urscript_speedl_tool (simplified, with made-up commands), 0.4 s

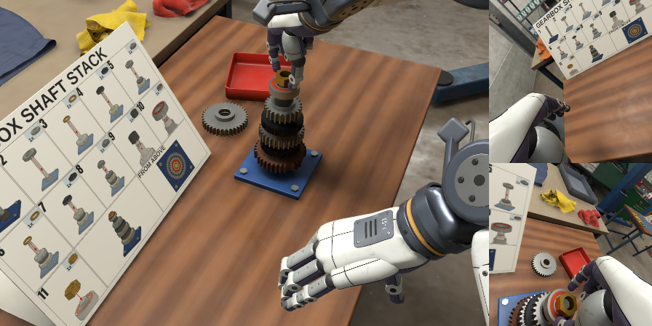R 67 485 729, 0 100 0, -42 0 91, 26, tips 15 19 124, 15 75 125, 7 44 74, -10 40 66, -22 39 59. L 112 507 335, 0 100 0, 99 0 -16, 96, tips 15 12 123, 21 -106 124, 4 -106 125, -13 -107 122, -28 -104 102. Base. Camera 1435, 0 69 73, 100 0 0

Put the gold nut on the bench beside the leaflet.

right: speedl(in_tool([0.000, 0.000, 0.000, 0.00, 0.00, 0.00]), a=5)
right: rq_move(225)
right: set_thumb([0.000, 0.020, 0.000])
right: set_index([0.002, -0.017, 0.000])
right: set_middle([0.000, 0.000, 0.000])
right: set_ring([0.000, 0.000, 0.000])
right: set_little([0.000, 0.000, 0.000])
left: speedl(in_tool([0.000, 0.000, 0.000, 0.00, 0.00, 0.00]), a=5)
left: rq_move(0)
left: set_thumb([0.000, 0.000, 0.000])
left: set_index([0.000, 0.000, 0.000])
left: set_middle([0.000, 0.000, 0.000])
left: set_ring([0.000, 0.000, 0.000])
left: set_little([0.000, 0.000, 0.000])
set_base([0.000, 0.000, 0.000])
